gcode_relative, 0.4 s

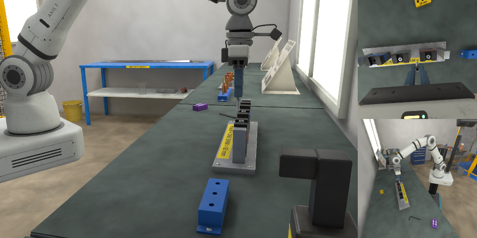R 449 -449 170, -1 0 -100, -83 -56 1, 12. Base. Camera -192 -951 323, 63 73 -27, 75 -66 -2

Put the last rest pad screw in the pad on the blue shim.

G91 G1 X86.4 Y50.9 Z4.5 A0.0 B0.0 C0.0 S0.0
